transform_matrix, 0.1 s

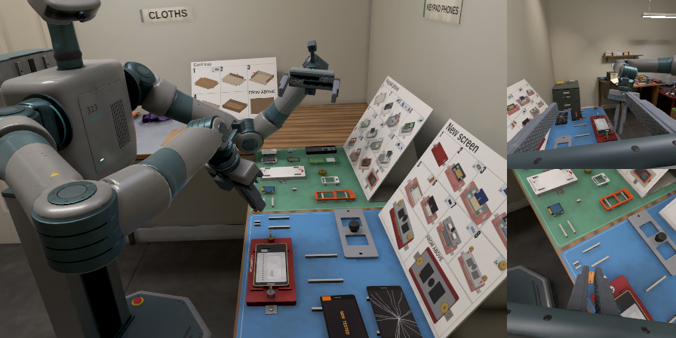R 530 -40 91, 23 46 -86, 90 -44 0, 11. L 627 173 312, 4 -100 -7, -99 -5 12, 128. Camera 770 -853 576, -26 87 -42, 96 26 -7
right matrix: 0.380 0.896 0.231 0.530 0.770 -0.445 0.457 -0.040 0.512 0.004 -0.859 0.091; gripper: 0.011
left matrix: 0.123 -0.992 0.041 0.627 -0.065 -0.049 -0.997 0.173 0.990 0.120 -0.070 0.312; gripper: 0.128

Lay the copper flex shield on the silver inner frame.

right matrix: 0.637 0.669 0.383 0.545 0.575 -0.743 0.343 -0.075 0.514 0.002 -0.858 0.091; gripper: 0.009
left matrix: 0.122 -0.992 0.041 0.627 -0.065 -0.049 -0.997 0.173 0.990 0.119 -0.071 0.312
